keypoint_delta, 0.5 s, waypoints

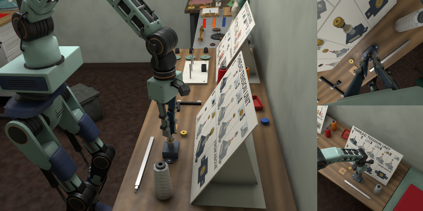R -14 555 776, 0 100 0, -60 0 -80, 17. Base. Camera 654, -4 52 86, 100 8 0

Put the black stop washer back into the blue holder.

R500501500511501515488501484 B500500500
